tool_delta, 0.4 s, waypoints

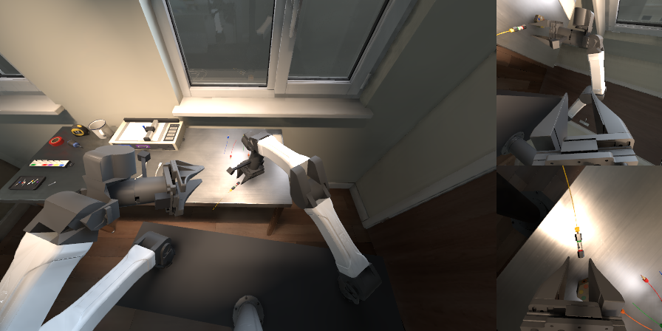R -38 674 399, -26 96 -7, -55 -9 83, 35. L -137 387 246, 84 41 35, 26 -88 40, 42. Camera 716, 0 81 58, 100 0 0

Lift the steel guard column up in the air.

R498504528498500504496 L500500500500500500500
